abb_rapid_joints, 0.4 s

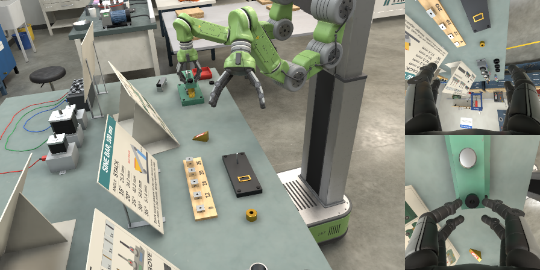R joints -4 1 78 34 118 150 -49, 551 -168 130, 0 0 -100, -99 16 0, 35, tips 18 -26 146, 18 26 147, -18 25 146, -18 -25 147. L joints 14 7 55 83 88 149 56, 535 436 285, 30 57 -77, -88 47 0, 126, tips 18 74 147, 18 -74 147, -18 -74 147, -18 74 147. Torso joints 752. Base. Camera 830 1263 737, -18 -82 -54, -96 26 -8
T_ROB_R: MoveAbsJ [-3.6,1.1,78.2,34.3,117.9,150.1,-49.3], vmax, fine, tool0;
T_ROB_R: g_MoveTo 35.5;
T_ROB_R: Set_thumb [18.5,-25.8,146.5];
T_ROB_R: Set_index [18.4,25.6,146.8];
T_ROB_R: Set_middle [-18.4,25.1,146.4];
T_ROB_R: Set_ring [-18.4,-25.1,146.7];
T_ROB_L: MoveAbsJ [14.3,7.2,55.4,83.4,88.2,148.8,56.0], vmax, fine, tool0;
T_ROB_L: g_MoveTo 126.1;
T_ROB_L: Set_thumb [18.4,74.0,146.6];
T_ROB_L: Set_index [18.4,-74.1,146.5];
T_ROB_L: Set_middle [-18.4,-74.1,146.5];
T_ROB_L: Set_ring [-18.4,74.1,146.5];
Set_torso [751.7];
Set_base [0.0,0.0,0.0];

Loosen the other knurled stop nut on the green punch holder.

T_ROB_R: MoveAbsJ [-2.2,5.6,72.1,36.0,118.1,150.2,4.1], vmax, fine, tool0;
T_ROB_R: Set_thumb [18.5,-26.4,146.8];
T_ROB_R: Set_index [18.4,25.5,146.9];
T_ROB_R: Set_middle [-18.4,25.5,146.4];
T_ROB_R: Set_ring [-18.4,-25.5,146.8];
T_ROB_L: MoveAbsJ [14.3,6.5,55.4,83.6,89.3,147.7,57.2], vmax, fine, tool0;
Set_torso [756.0];
Set_base [0.1,-0.1,0.0];
